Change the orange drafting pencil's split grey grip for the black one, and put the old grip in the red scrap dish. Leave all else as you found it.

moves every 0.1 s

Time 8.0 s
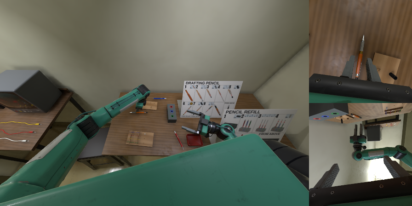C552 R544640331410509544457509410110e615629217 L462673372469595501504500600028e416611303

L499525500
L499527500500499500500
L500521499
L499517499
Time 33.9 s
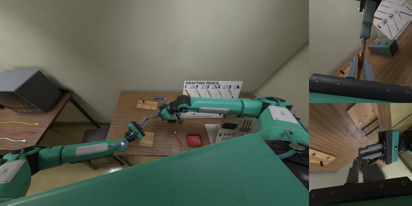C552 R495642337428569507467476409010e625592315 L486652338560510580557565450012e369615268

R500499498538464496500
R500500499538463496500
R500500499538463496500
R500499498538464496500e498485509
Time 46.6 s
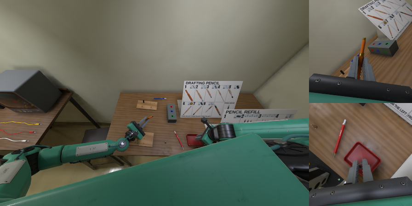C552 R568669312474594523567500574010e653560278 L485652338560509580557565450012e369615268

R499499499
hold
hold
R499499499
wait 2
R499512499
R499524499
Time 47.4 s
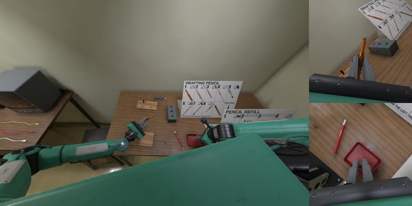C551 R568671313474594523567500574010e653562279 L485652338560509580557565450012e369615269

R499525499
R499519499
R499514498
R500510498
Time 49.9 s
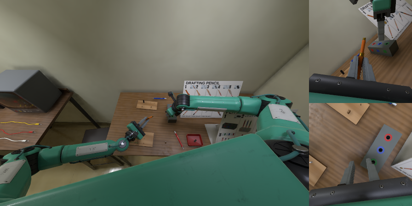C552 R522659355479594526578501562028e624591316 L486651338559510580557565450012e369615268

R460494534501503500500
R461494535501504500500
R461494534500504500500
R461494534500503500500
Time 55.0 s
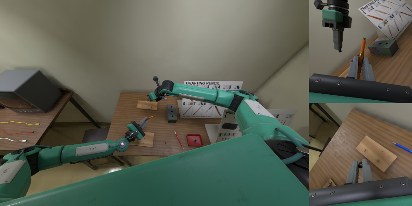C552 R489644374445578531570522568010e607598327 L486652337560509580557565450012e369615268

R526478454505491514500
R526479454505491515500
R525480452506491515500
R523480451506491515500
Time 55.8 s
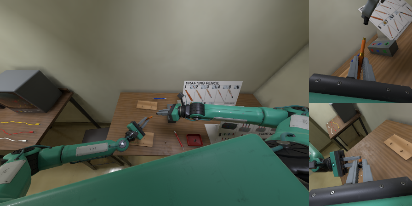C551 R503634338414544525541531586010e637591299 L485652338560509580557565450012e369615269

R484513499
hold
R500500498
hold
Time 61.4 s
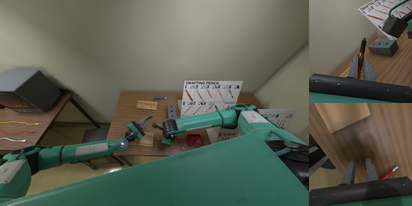C552 R517680310500600500532500595025e609610318 L486651338560509580557565450012e369615268

R500517499
R500513499
R500507499
hold
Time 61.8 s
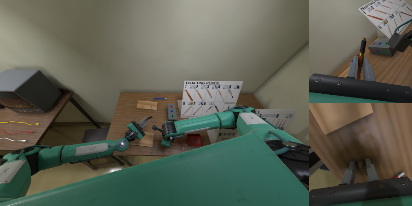C552 R517686309500600500532500595025e608612317 L486651338560509580557565450012e369615268

hold
R500499499500499500475
hold
R500499499500500500500
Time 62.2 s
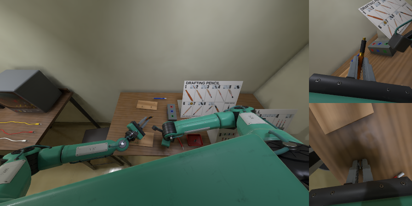C552 R518686309500600500531500595010e608612317 L486651338560509580557565450012e369615268

hold
R500495499
R500486499
R500477499
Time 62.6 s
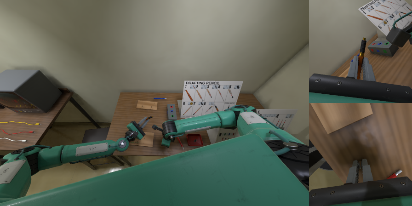C552 R517682309500600500531500595010e608611317 L486651338560509580557565450012e369615268

R500473499
R500477499
R500489499
hold
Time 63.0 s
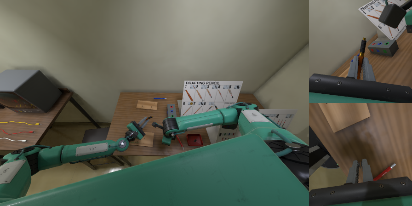C552 R518675309500600500531500595010e609608319 L486651338560509580557565450012e369615268

hold
R500499499
R499490501501499504500
R496474504502496511500
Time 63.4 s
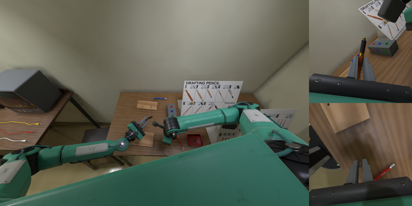C552 R517672310496600501530501595010e610607319 L486651338560509580557565450012e369615268

R495464508502495516500
R494462513502494517500
R493463516503494517500 L500499499
R493464519503494517500
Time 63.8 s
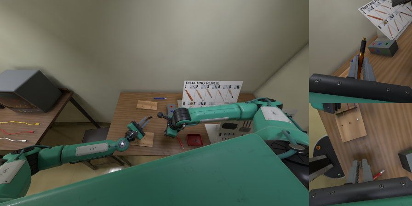C552 R514656316470595503521503598010e621596316 L485651338560509580557565450012e369615268

R493469518503495515500
R494475516503497512500
R495480513503497510500e511482497
R495482512502497509500e508467507
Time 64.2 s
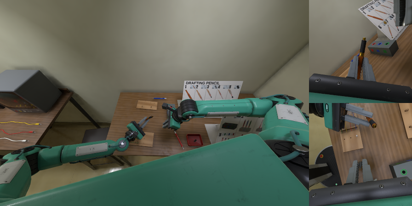C552 R512645324454589505514502599010e629588313 L485651338560509580557565450012e369615268

R494482512502497510500e504453514
R493482513502497510500e500448516
R492482514502497509500e496450516
R489484515503497510500e493456515
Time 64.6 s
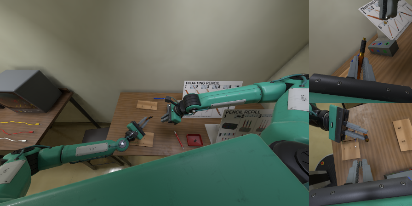C552 R509638330441581506510500600010e629567319 L485651338560509580557565450012e369615268

R480489518505497513500e486469517
R474497517505497514500e483489517
R473509511503497509500e479508518
R478515504501499504500e481514516
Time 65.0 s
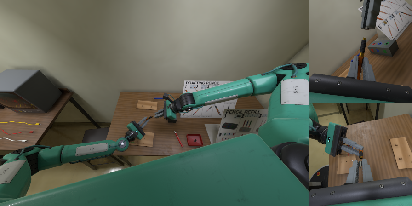C552 R498639337429570507506496600010e623561326 L485651338559509580557565450012e369615268

R488509500501500502500
hold
hold
hold
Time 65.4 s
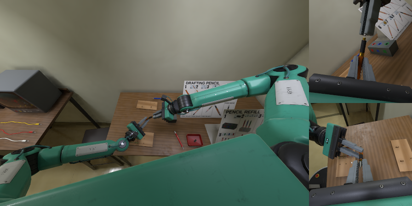C552 R497641337428569508506495600010e620563328 L485651338560509580557565450012e369615268

R498500500
R497501501e495496505
Re496496504
hold
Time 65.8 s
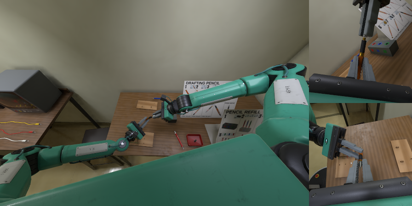C552 R496641337428569507506496600010e619563329 L486651338560509580557565450012e369615268

hold
hold
R499499499500500501500
R499499500
R498500500
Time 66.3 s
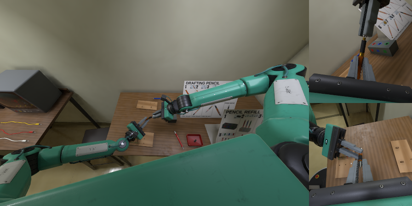C552 R496641337427568508506496600010e619563329 L486652338560509580557565450012e369615268

R497501499
R497502499
R497502499
hold
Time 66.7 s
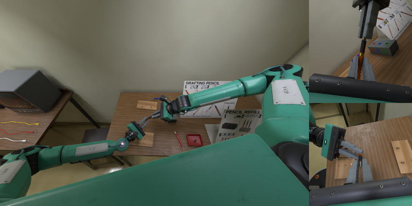C552 R495642337427568507506496600010e618564329 L485652338559510580557565450012e369615268

R499500499
hold
hold
R499500499484515501500
R499500500468531503500
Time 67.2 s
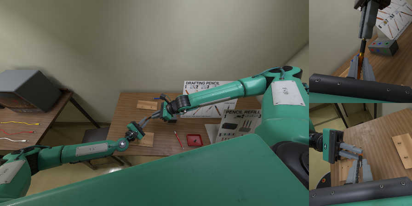C552 R495642337428569507521512597010e619565329 L485652338559510580557565450012e369615268

R499500500462536504500
R500500500462537504500e506520491
R500500500461537504500
R499500499461537504500
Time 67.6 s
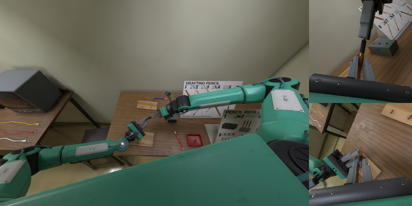C552 R495642337427568507562560551010e622574324 L485652338559510580557565450012e369615268

R499500500461537503500
R499500500461537503500
R500500500462536504500
R500500499462537504500e502514493
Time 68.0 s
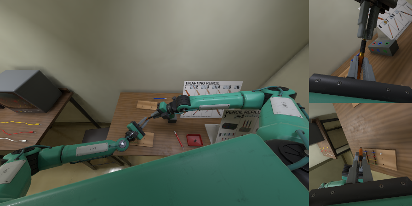C552 R495642338428569507567572484010e624583320 L485652338559510580557565450012e369615268

R499500499461537504500
R499499499461536504500
R499499499461536504500
R499500499462537504500
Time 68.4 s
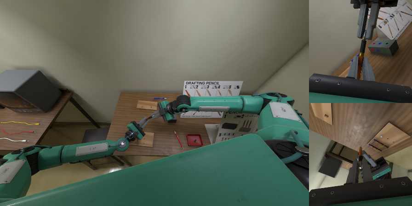C552 R495642337428569507528539412010e625589317 L485652338559510580557565450012e369615268

R499500499462537504500e499513494
R499500499462536504500
R499499500462536504500
R499500499461536504500
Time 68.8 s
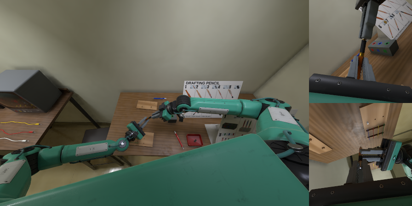C552 R495642337428569507474483405010e625594314 L485652338559510580557565450012e369615268

R499500499462536504500
R499500499462536504500e498512494
R499499499461536504500
R499499500462536504500
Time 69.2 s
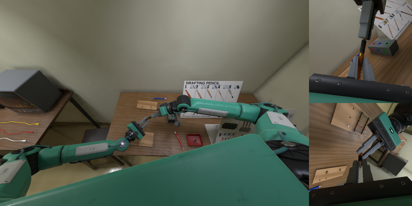C552 R495642337427569507436437456010e625600310 L485652338559510580557565450012e369615268

R499499500462536504500
R499499499462536504500
R499499499462536504500e496513493
R499499499462536504500
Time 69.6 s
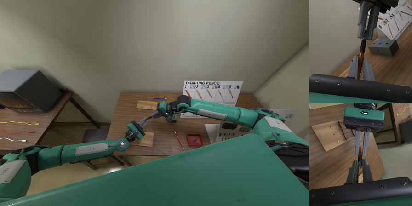C552 R495642337428569507437430534010e623606306 L485651338559510580557565450012e369615268

R499499500462536504500
R499499500462536504500
R499499500462536504500e495514492
R499499500462536504500
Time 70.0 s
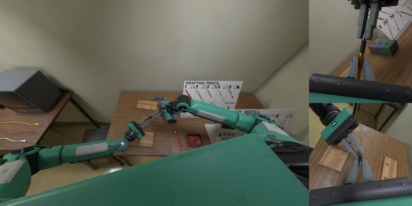C552 R495642337428569507476465591010e622612302 L485651338559510580557565450012e369615268

R499499500461537504500
R499499500464535504500
R499499500472527503500e491518488
R498498500481519503500e476539473
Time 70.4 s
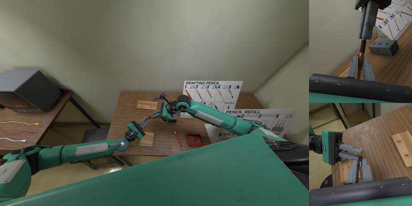C552 R495642337428569507518509598010e619619297 L485651338559510580557565450012e369615268

R498498501485515502500e452565451
R499499501486515502500e428573438
R499500501486515502500e414562439
R500500501486514502500e411546449
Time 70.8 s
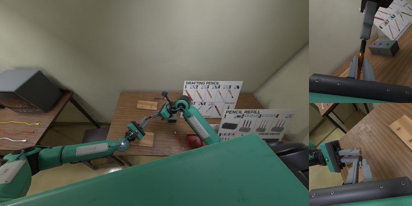C551 R495642337427568507541535585010e592647274 L485651338559509580558565450012e369616268

R500500501488513501514e417529461
R500500501493508500510e448514479
R500500501498503500500
hold
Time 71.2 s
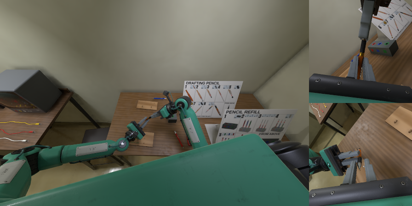C551 R495642338428569507548543576020e570654264 L486651338560509580557565450012e370615268

R501499499503497500500
R500498499517484499500
R499498499531471497500
R500499499537465496500
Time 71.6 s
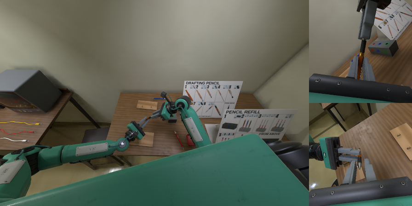C551 R494642338428569507523514596020e577653267 L486651338560509580557565450012e369615268

R501499499539464496500
R501499499539464497500
R501499498538464497500
R500499498538464496500
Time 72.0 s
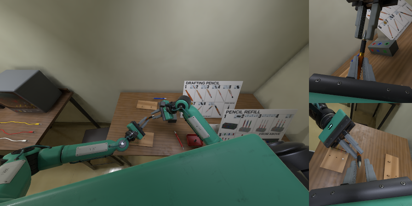C552 R495642338428569507469458586020e592647274 L486651338560509580557565450012e369615268

R500499499539464496500
R500499499539464497500
R501499499538464496500
R501499499538464496500
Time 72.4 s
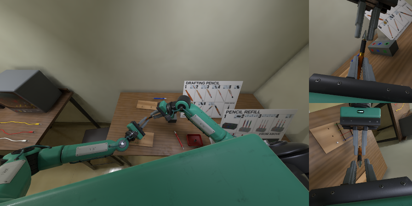C552 R495642338428569508434428523020e603639282 L485651338560509580557565450012e369615268

R500499499538464497500
R500499499538464497500
R500499499539464496500
R500499498539464496500
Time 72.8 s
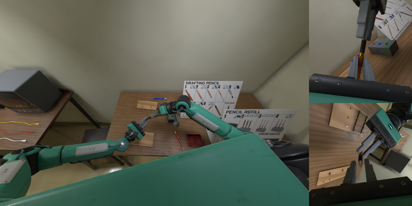C552 R495642338428569508439442446020e611631289 L485651338560509580557565450012e369615268

R500499498538464496500
R500499499538463496500
R500499499538464497500
R500499499539464497500
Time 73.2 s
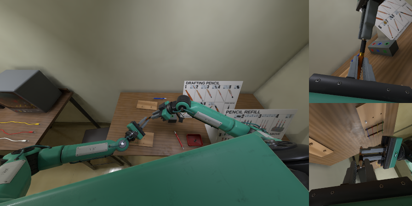C552 R495642338428568508481491402020e617623295 L486651338560509580557565450012e369615268

R500499498539463496500
R500499499538464496500
R500499499538464497500
R500499499538464496500
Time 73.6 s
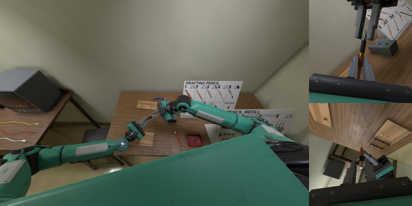C552 R495642338427568507535546418020e621616300 L486651338560509580557565450012e369615268

R500499499539464496500
R500499499539464497500
R500499498538464496500
R500499498538464496500
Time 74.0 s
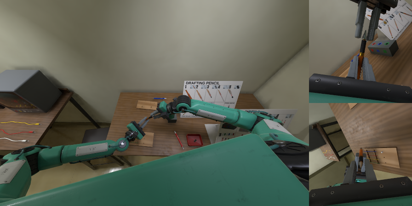C552 R495642338428568508565572474020e623609304 L485651338560509580557565450012e369615268

R500499499538464496500
R500499499539464496500
R500499499539464496500
R500499498538464496500
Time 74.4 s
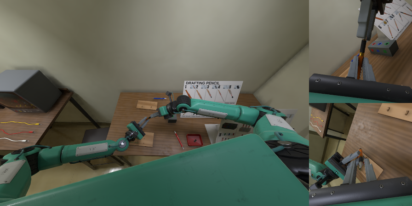C552 R495642338427568508558555560020e624603308 L485651338560509580557565450012e369615268

R500499499536465496500
R500499499527475497500
R500499499517485498500
R500499498512489499500
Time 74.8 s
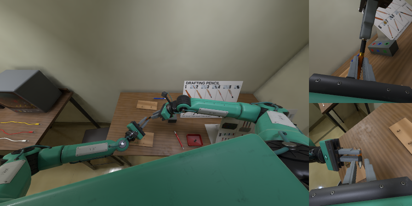C552 R495642338428569508534525591020e625599311 L486651338560509580557565450012e369615268

R499499498510489499500e500489508
R498499498510490499500e499470520
R499499499511490499500e497454528
R501499500511490499500e494450528
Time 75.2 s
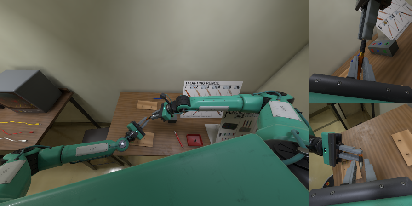C552 R495642338427568508519509598020e624587318 L485652338559509580557565450012e369615268

R501499499511489499500e492453525
R500499498511489499500e488459522
R500500498508492499500e491472515
hold
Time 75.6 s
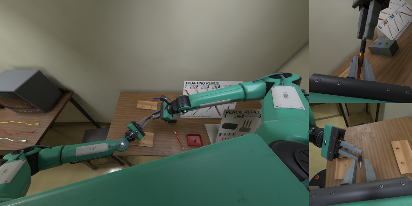C552 R495642338427568507506496600020e621571326 L486652338560509580557565450012e369615268

hold
R500499498500500499480
hold
hold
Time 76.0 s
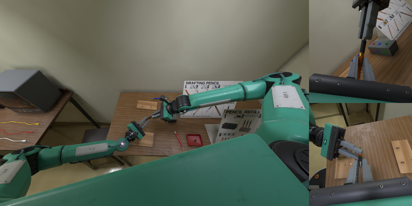C552 R495642338428569507506496600010e621570327 L486651338560509580557565450012e369615268

hold
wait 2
R500499499484515502500e499501500
R500499499468531503500
R500499499462536504500
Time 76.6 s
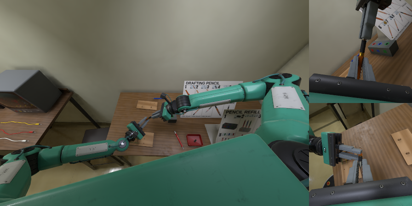C552 R495642338428569508528519594010e622572325 L486652338560509580557565450012e369615268

R500499499461536504500
R500499499462536504500
R499499499462536504500
R499499499462536504500
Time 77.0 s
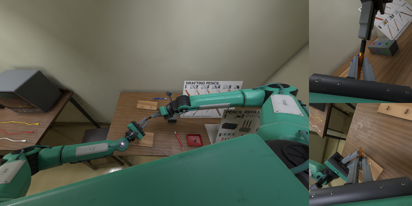C552 R495642337428569507562560550010e624581321 L486652338560510580557565450012e369615268

R499499499462536504500
R500499499462536504500
R500499499462536504500e500512494
R499499499462536504500
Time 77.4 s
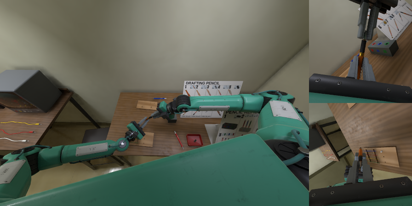C552 R495642337428569507563569464010e624587318 L486652338560510580557565450012e369615268

R499499499462537504500
R499499499462537504500
R500499499462536505500
R500499499462536504500e500512493
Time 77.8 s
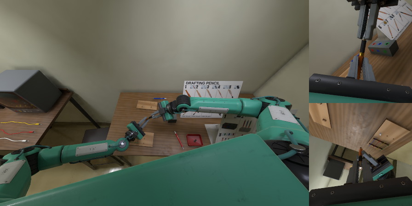C552 R495642337428569507522532408010e625594314 L486651338560509580557565450012e369615268

R500499500462536504500
R499499500462537504500
R499499499462537504500
R500499499462536504500e498511494
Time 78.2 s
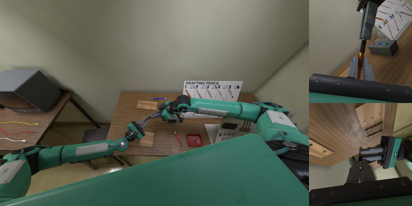C552 R495642337428569507468475409010e625599310 L486651338560509580557565450012e369615268

R500499499462536504500
R499499500462536503500
R499499499462536503500
R500499499462537504500
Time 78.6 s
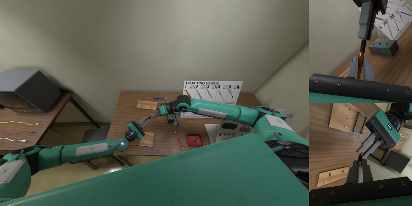C552 R495642337428569507434434465010e624605307 L485651338559509580557565450012e369615268

R500499499462537504500e497512492
R500499499462536504500
R499499500462536504500
R499499500462536504500
